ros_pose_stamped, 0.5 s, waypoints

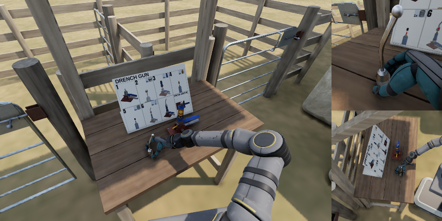R 477 155 17, -29 65 -70, 91 41 0, 44, tips 13 11 105, 17 67 105, 4 68 105. Base. Camera 22 146 710, 72 -11 -68, -15 -99 0
pose: {position: {x: 0.4773, y: 0.1546, z: 0.0174}, orientation: {x: -0.500, y: -0.774, z: -0.212, w: 0.325}}
gripper: {position: 0.0441}
thumb: {thumb_x: 0.0125, thumb_y: 0.0110, thumb_z: 0.1046}
index: {index_x: 0.0174, index_y: 0.0673, index_z: 0.1054}
middle: {middle_x: 0.0037, middle_y: 0.0683, middle_z: 0.1052}
base: {forward: 0.0000, left: 0.0000, turn_left: 0.000}

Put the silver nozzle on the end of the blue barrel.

pose: {position: {x: 0.4773, y: 0.1546, z: 0.0170}, orientation: {x: -0.501, y: -0.774, z: -0.212, w: 0.326}}
gripper: {position: 0.0293}
thumb: {thumb_x: 0.0126, thumb_y: 0.0182, thumb_z: 0.1046}
index: {index_x: 0.0174, index_y: 0.0581, index_z: 0.1054}
middle: {middle_x: 0.0038, middle_y: 0.0595, middle_z: 0.1052}
base: {forward: -0.0001, left: 0.0001, turn_left: 0.000}
